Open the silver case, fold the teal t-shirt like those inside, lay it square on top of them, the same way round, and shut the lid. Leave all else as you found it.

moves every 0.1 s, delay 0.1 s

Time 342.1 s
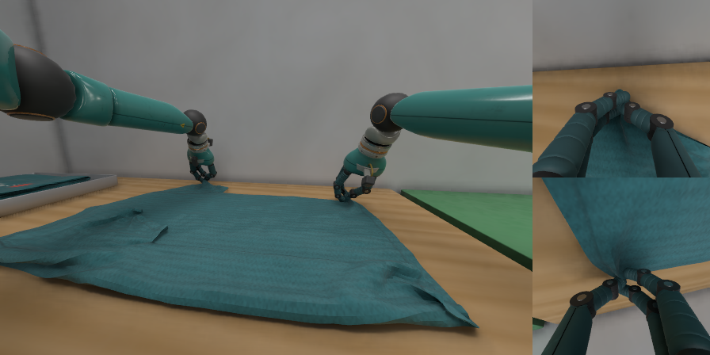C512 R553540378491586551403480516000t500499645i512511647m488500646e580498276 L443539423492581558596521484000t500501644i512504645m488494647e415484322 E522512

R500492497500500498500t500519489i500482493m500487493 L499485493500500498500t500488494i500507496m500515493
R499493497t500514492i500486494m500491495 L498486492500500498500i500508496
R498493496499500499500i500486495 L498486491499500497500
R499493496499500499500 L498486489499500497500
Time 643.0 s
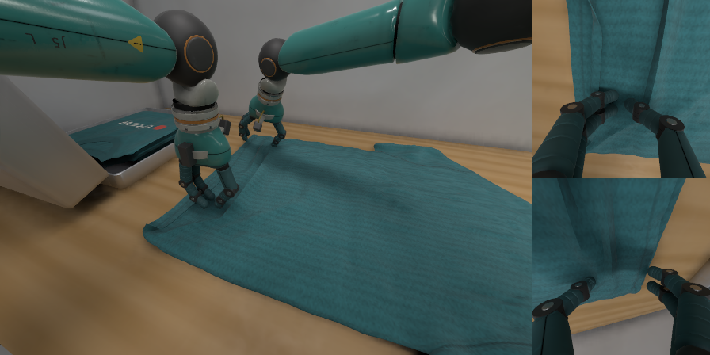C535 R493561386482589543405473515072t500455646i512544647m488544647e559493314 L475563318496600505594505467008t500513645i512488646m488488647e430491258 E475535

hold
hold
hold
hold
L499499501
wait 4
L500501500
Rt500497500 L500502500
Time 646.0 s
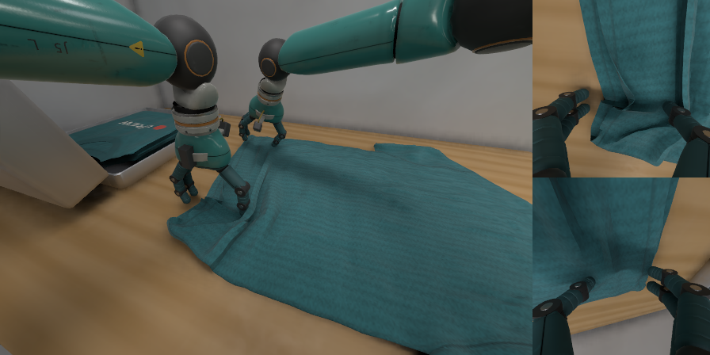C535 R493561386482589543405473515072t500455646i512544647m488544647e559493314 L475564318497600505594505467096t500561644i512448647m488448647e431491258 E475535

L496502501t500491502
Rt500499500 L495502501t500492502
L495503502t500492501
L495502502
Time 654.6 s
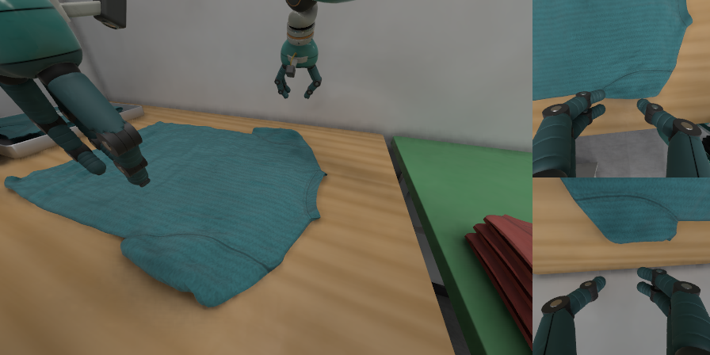C535 R520531401508587549405492529043t500470645i512530646m488530647e565476317 L462528292508598515587501450043t500531645i512470646m488470647e397474239 E475535

E534510
E543513
E534511
hold
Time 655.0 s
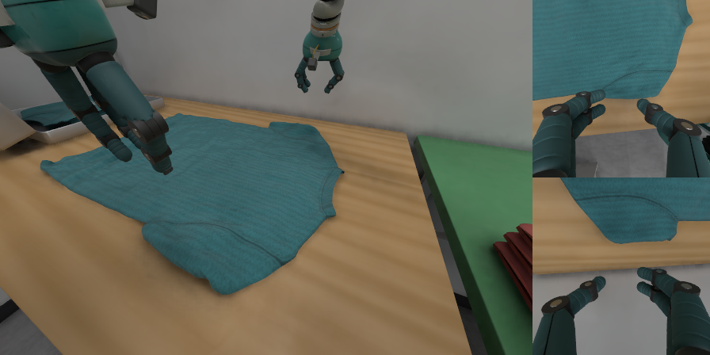C538 R542530398514587548409492541043t500470645i512530646m488530647e576475308 L470527297510598514580501440043t500531645i512470646m488470647e399473252 E482537

hold
hold
hold
hold
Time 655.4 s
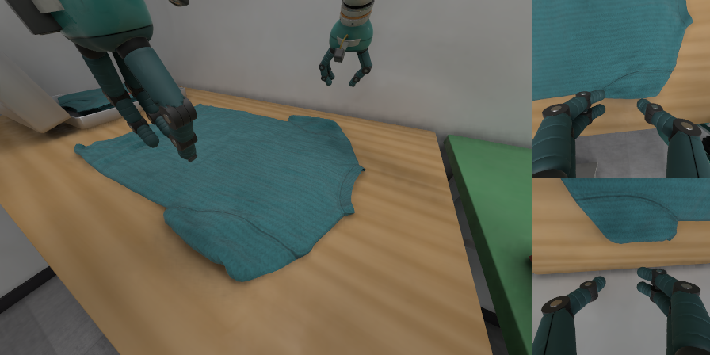C538 R549530396516587547411492545043t500470645i512530646m488530647e579475305 L473527298511598514577501436043t500531645i512470646m488470647e400473257 E485538

hold
R499503494498500501500 L509502501500499500500
R498506487496500501500 L518505503500498500500
R498508483495501501500 L525507503500498500500
R498509482494501502500 L526509504501497499500
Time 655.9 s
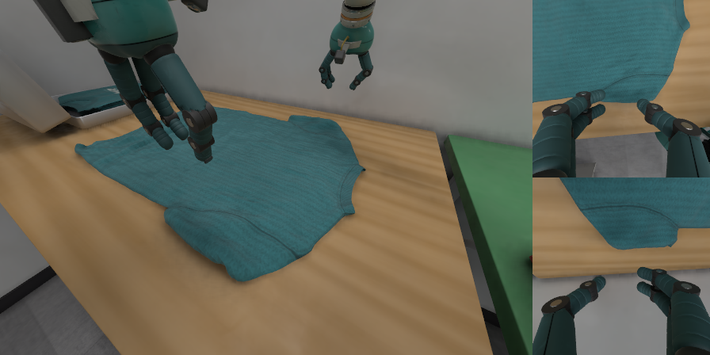C538 R548532391516589543411493546043t500470645i512530646m488530647e581475304 L480529299510599514578500438043t500531645i512470646m488470647e405474261 E485538

R498511481493501502500 L528512504501496499500
R497514480493501502500 L528514504500496499500
R497516481492501503500 L528516504501497500500
R498517482492501503500 L527518504501496500500
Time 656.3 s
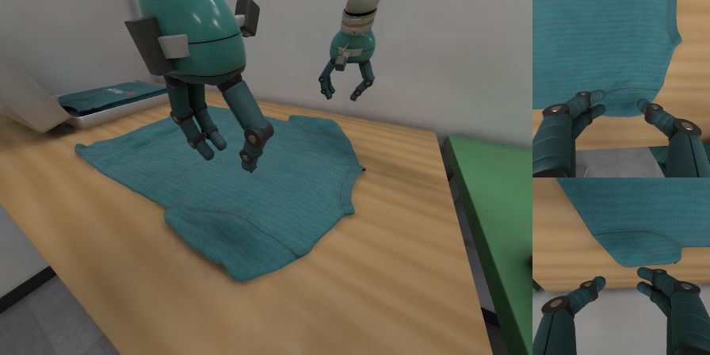C538 R547538382513593533412495547043t500470645i512530646m488530647e584478303 L492535301510598515582501442044t500531645i512470646m488470647e415478266 E485538

R498518483492501502500 L525520503501496499500
R497519485491500502500 L522521503501496499500
R497520488491500503500 L519522502501496499500
R498521490492501503500 L516523502501496499500
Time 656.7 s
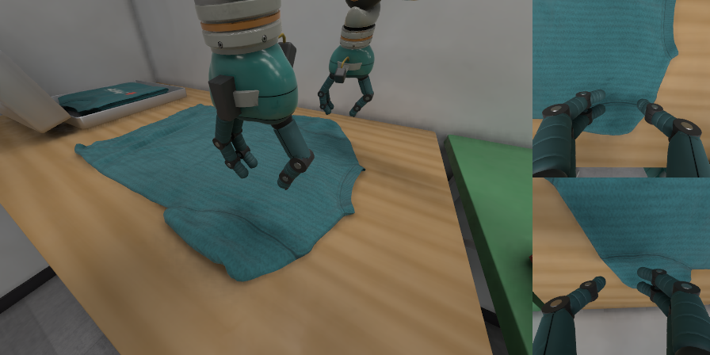C538 R546546376510597521412498548043t500470645i512530646m488530647e584481303 L501543302510598517585500447044t500531645i512470646m488470647e424484268 E485538

R499521492494501502500 L512523502501497499500
R499520494496500501500 L509522502501497500500
R498519495 L507523501
R499518496 L506522500
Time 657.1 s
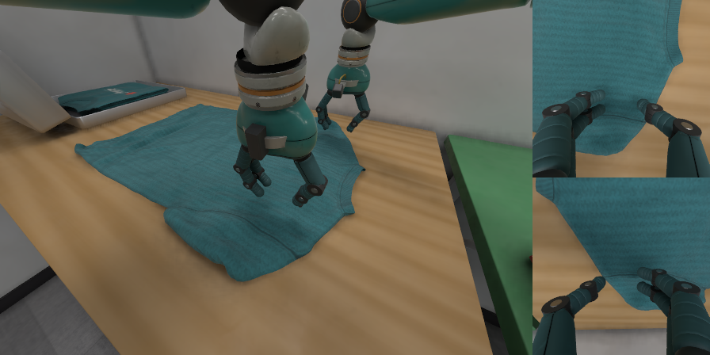C538 R546555373508599515413500549043t500470645i512530646m488530647e582486303 L506553303510598518587501451044t500531645i512470646m488470647e429489269 E485538

R500517497 L504520500
R500515498 L502518500
R499509500 L500511501
R500503500
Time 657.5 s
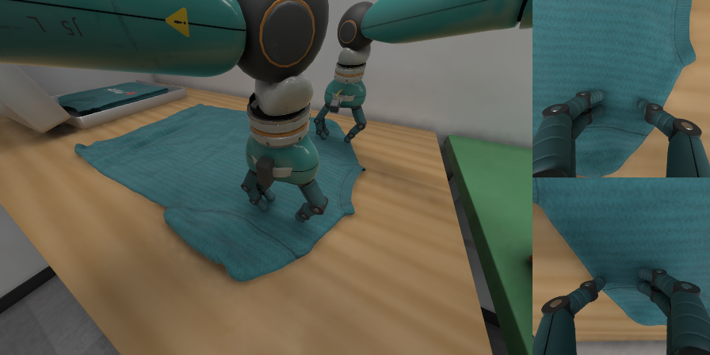C538 R546561372508599515413500549043t500470645i512530646m488530647e581489302 L507561303510598518587501451044t500531645i512470646m488470647e431493268 E485538

hold
hold
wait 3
R500499501
hold
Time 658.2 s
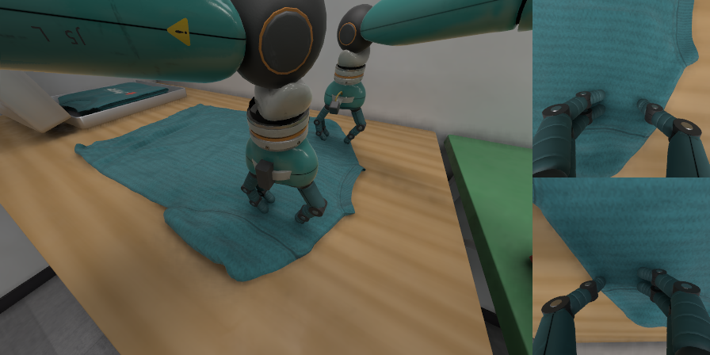C538 R546561372508599515413500549043t500470645i512530646m488530647e581489302 L507561303510598518587501451044t500531645i512470646m488470647e431493268 E485538

R499499500
hold
hold
hold
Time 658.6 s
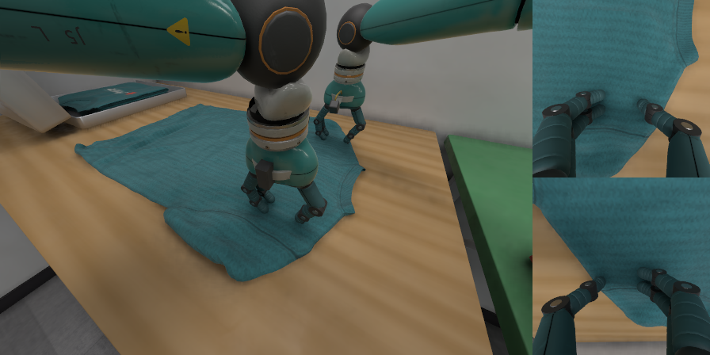C538 R545560372508599515413500549043t500470645i512530646m488530647e581489302 L507561303510598518587501451044t500531645i512470646m488470647e431493268 E485538

R501501500 L500501500
R501502500 L500502500
R500503500
L501502500
R500502500
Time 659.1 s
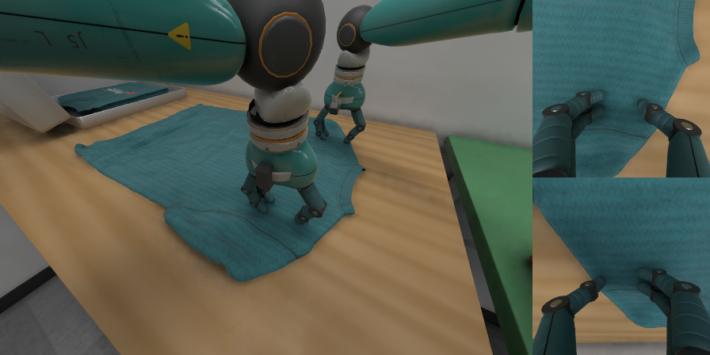C538 R546561372508599515413500549043t500470645i512530646m488530647e581489302 L507562303510598518587501451044t500531645i512470646m488470647e431493268 E485538

R500502500 L500502500
R500502500 L500502500
R502502499 L502502499
R505503497 L505502497
